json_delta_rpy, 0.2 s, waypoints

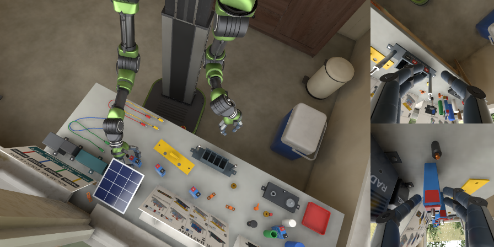R 616 -9 837, 6 58 -81, -99 11 0, 42, tips 0 -30 146, 12 29 147, -12 29 147. L 322 400 941, 21 16 -97, -49 87 3, 34, tips 0 26 146, 12 -25 147, -12 -25 147. Base. Camera 842 241 2175, -36 -5 -93, -33 94 8

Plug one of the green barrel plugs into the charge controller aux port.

{"right": {"position": {"x": -0.1, "y": -0.2, "z": 0.0}, "rotation": {"roll": -0.1, "pitch": 0.2, "yaw": -0.8}, "grip": 0.21, "thumb": {"thumb_x": 0.0, "thumb_y": 8.5, "thumb_z": 0.0}, "index": {"index_x": 0.0, "index_y": -8.7, "index_z": 0.0}, "middle": {"middle_x": 0.0, "middle_y": -8.7, "middle_z": 0.0}}, "left": {"position": {"x": -0.6, "y": 0.6, "z": 0.0}, "rotation": {"roll": -0.2, "pitch": 0.4, "yaw": 0.2}, "thumb": {"thumb_x": 0.0, "thumb_y": 0.3, "thumb_z": 0.1}, "index": {"index_x": 0.0, "index_y": -0.4, "index_z": 0.1}, "middle": {"middle_x": 0.0, "middle_y": -0.4, "middle_z": 0.1}}, "base": {"forward": 0.6, "left": -0.7, "turn_left": 0.0}}
